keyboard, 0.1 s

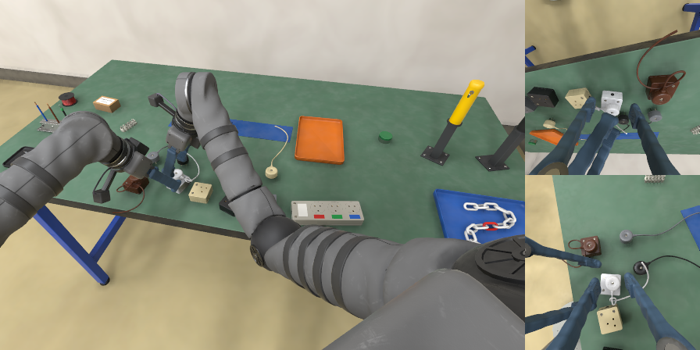R -234 530 549, -41 90 12, 32 1 95, 48. L -258 543 507, 24 88 41, -84 -3 55, 67. Camera 607, 0 72 69, 100 0 0

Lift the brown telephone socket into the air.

R> r14 w9 L> a2 r2 s4 k1 e2 j3
